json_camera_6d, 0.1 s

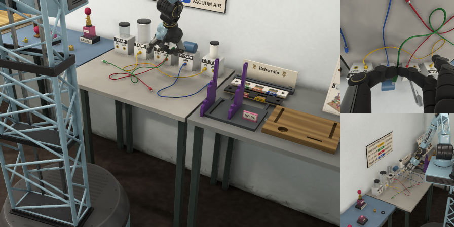R -2 -286 1785, 0 53 85, -91 -36 22, 0, tips 0 -12 158, 30 93 177, 0 8 161, -30 94 176. Camera 830, 3 -86 -52
{"arm": {"position": [-0.002, -0.286, 1.785], "rotation": [-0.421, 0.768, -0.482, -0.907, -0.358, 0.222], "gripper": 0.000, "thumb": [0.000, -0.012, 0.158], "index": [0.030, 0.093, 0.177], "middle": [0.000, 0.008, 0.161], "ring": [-0.030, 0.094, 0.176]}}

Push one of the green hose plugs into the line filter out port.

{"arm": {"position": [0.053, -0.263, 1.781], "rotation": [-0.367, 0.780, -0.507, -0.930, -0.320, 0.180], "gripper": 0.000, "thumb": [0.000, 0.002, 0.148], "index": [0.030, 0.094, 0.177], "middle": [0.000, -0.016, 0.143], "ring": [-0.030, 0.094, 0.176]}}
